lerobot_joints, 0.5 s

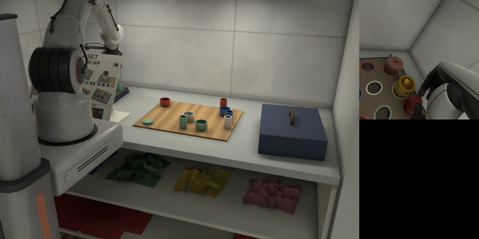R joints -21 52 72 28 25 -53, 774 351 69, 3 2 -100, 76 65 3, 5, tips 24 47 154, 25 85 156, 9 61 104, -14 57 93, -30 55 83. Torso joints 572. Base. Camera -620 -633 580, 84 36 -40, 39 -92 0
{"j1.pos": -21.4, "j2.pos": 52.2, "j3.pos": 72.5, "j4.pos": 27.7, "j5.pos": 24.5, "j6.pos": -53.3, "grip.pos": 4, "thumb_x.pos": 24.3, "thumb_y.pos": 46.7, "thumb_z.pos": 153.9, "index_x.pos": 25.2, "index_y.pos": 85.1, "index_z.pos": 156.2, "middle_x.pos": 9.2, "middle_y.pos": 61.4, "middle_z.pos": 104.2, "ring_x.pos": -14.0, "ring_y.pos": 56.7, "ring_z.pos": 92.7, "little_x.pos": -29.9, "little_y.pos": 55.4, "little_z.pos": 83.4, "t1.pos": 571.9, "forward.pos": 0.0, "left.pos": 0.0, "turn_left.pos": 0.0}

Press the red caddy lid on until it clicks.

{"j1.pos": -21.4, "j2.pos": 52.9, "j3.pos": 72.1, "j4.pos": 28.2, "j5.pos": 24.2, "j6.pos": -53.7, "grip.pos": 4, "thumb_x.pos": 24.3, "thumb_y.pos": 47.5, "thumb_z.pos": 154.7, "index_x.pos": 25.3, "index_y.pos": 86.0, "index_z.pos": 156.5, "middle_x.pos": 9.1, "middle_y.pos": 61.7, "middle_z.pos": 105.4, "ring_x.pos": -14.1, "ring_y.pos": 56.9, "ring_z.pos": 93.9, "little_x.pos": -29.4, "little_y.pos": 55.5, "little_z.pos": 84.0, "t1.pos": 571.9, "forward.pos": -0.2, "left.pos": 0.2, "turn_left.pos": 0.0}
